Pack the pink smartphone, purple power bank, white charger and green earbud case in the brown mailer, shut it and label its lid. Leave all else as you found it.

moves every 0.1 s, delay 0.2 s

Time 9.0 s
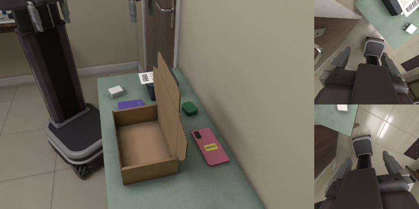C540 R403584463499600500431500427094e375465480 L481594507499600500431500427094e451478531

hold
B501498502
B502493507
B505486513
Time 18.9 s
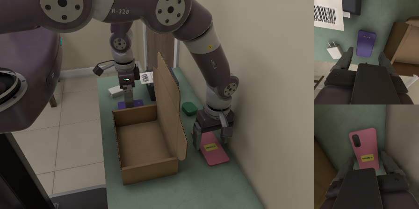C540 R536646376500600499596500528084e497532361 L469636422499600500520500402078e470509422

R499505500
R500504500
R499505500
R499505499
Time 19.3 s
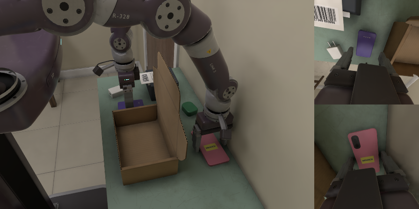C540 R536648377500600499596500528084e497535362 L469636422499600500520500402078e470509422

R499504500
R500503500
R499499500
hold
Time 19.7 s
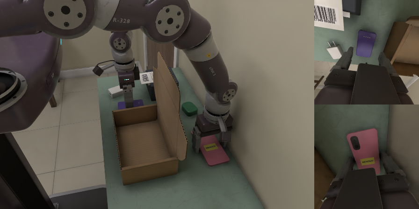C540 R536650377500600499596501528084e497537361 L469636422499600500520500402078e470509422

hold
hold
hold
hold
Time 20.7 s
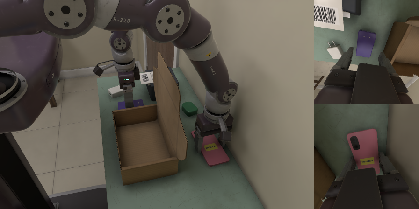C540 R536650377500600499596500528069e497537362 L469636422499600500520500402078e470509422

R499498500500500500490
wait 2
R499499500
R499498500
R499492499
R499485496
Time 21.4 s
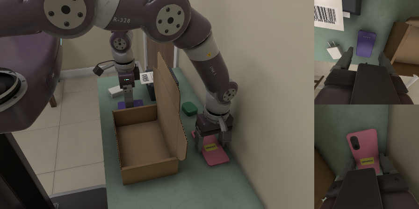C540 R536650376500600499596501528070e497537361 L469636422499600500520500402078e470509422

R498478485
R497473471
R497472459500500500500
R496474451
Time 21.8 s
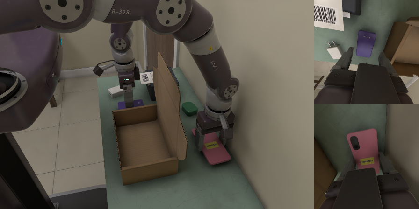C540 R536646375500600500596500528070e497531360 L469636422499600500520500402078e470509422

R495476447
R494477447500501501500
R493477447
R492477447499501500500
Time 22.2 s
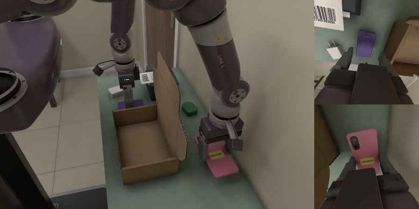C540 R535634355501600500596499529070e498517348 L469636422499600500520500402078e470509422

R490478448
R488478448
R484477449
R479477452
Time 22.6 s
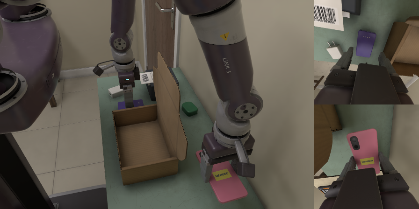C540 R533626336501600500596499527070e496507333 L469636422499600500520500402078e470509422

R469478458499501501500
R461481467
R453485485
R448491504500501501500
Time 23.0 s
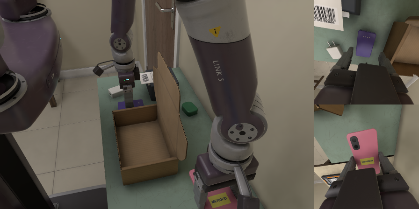C540 R524616314501600500596499527070e490497320 L469636422499600500520500402078e470509422

R451497523
R458502536
R465506545
R471508549501500500500
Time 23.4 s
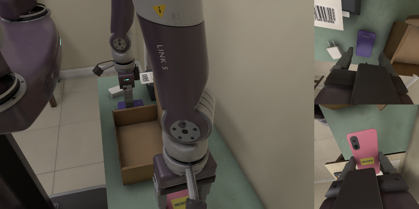C540 R504612314501600500597499526070e483488319 L469636422499600500520500402078e470509422

R474510552
R478510552
R482510554501501501500
R484510556
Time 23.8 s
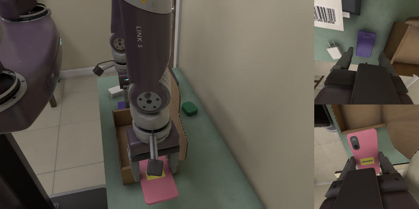C540 R492616333501600500597499525070e483489333 L469636422499600500520500402078e470509422

R485510555
R487510554501500500500
R489510552
R491510546
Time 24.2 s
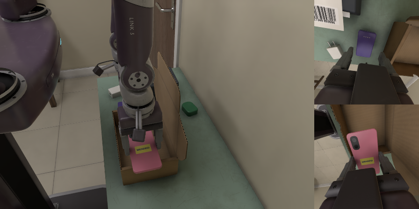C540 R485621355500600500597500524070e478494353 L469636422499600500520500402078e470509422

R494510533
R497508519501501500500
R498504508
hold
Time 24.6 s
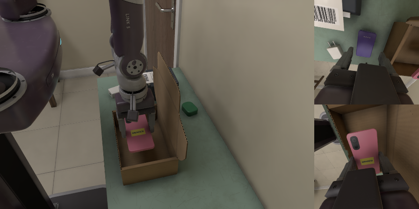C540 R481627372500600500597500524070e474500368 L469636422499600500520500402078e470509422

hold
R500499500
hold
hold
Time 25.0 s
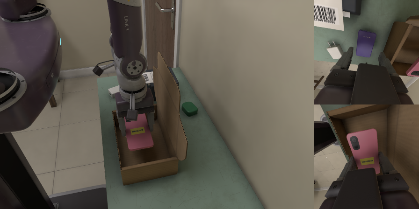C540 R480628374500600500597500524070e472501369 L469636422499600500520500402078e470509422

hold
hold
R498499499
hold
hold
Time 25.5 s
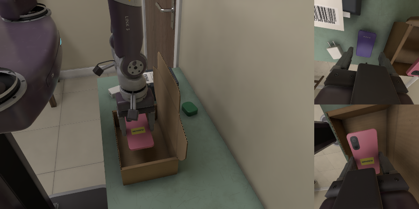C540 R481628375500600500597500524070e473501369 L469636422499600500520500402078e470509422

R499498500
hold
hold
R500505500 L500502500
R501513500 L500506501
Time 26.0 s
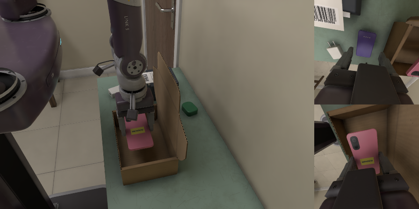C540 R480628375500600500597500524070e472501369 L469636422499600500520500402078e470509422

R501525500500501500500 L502512503
R500534500 L503517504500501499500
R499536500 L502520503
R500530500 L501519502
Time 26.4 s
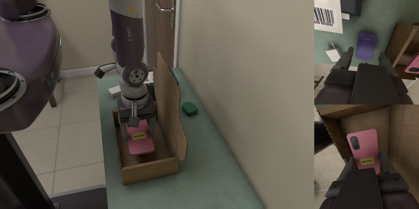C540 R481636375500600500597500523070e473507369 L469640423499600500520500402078e471512423

R499520500 L500514501
R499512500 L499509500
R499504500
hold
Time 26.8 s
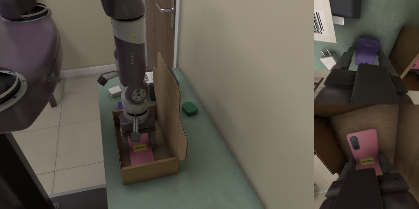C540 R481647375500600500597500523070e473520370 L470647424500600500519500402078e473520424

L500499500
R500499500500500500514 L500500500500500500460
R500499500500500500510 L500500500500500500460
L499499499500500500460
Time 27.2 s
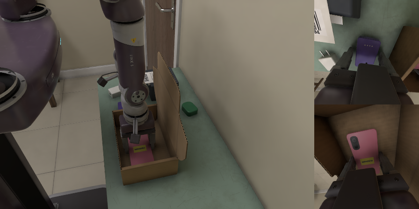C540 R481648375500600500597500523070e473522369 L470648424500600500519500402078e473521424

L499499499500500500490
L499499499500500500490
L500499500500500500490
hold
hold
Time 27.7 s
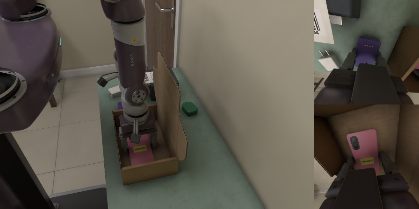C540 R481648375500600500597500523080e473521370 L470648424500600500519500402057e473521424

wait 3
R499493499500501500500 L499492499
R499484499500502500500 L499484499
R499470499500502500500 L500471495
R499458498500503500500 L502460489500499500500
